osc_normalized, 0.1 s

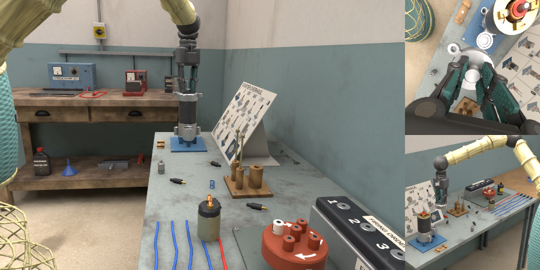R 759 -143 263, 0 0 -100, 99 -16 0, 25. Base. Camera 242 -1065 392, 52 81 -29, 85 -53 3

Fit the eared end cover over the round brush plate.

[0.071, 0.120, 0.065, 0.005, -0.005, 0.098, 1.00, 0.000, 0.000, 0.000]
